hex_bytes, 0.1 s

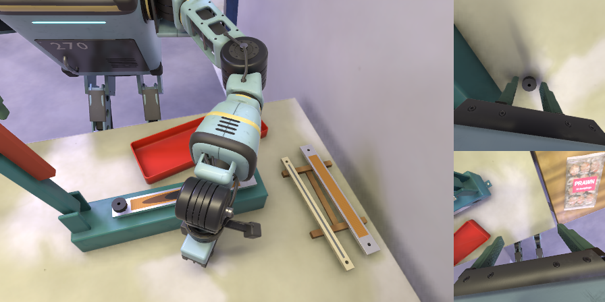R -457 394 374, 0 100 0, -100 0 -8, 110. L -16 613 206, 1 100 0, -36 0 -93, 44. Base. Camera 636, 3 79 61, 100 -4 0

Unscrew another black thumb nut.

8008008008008008000008087FF7347F67E38E7999800800800
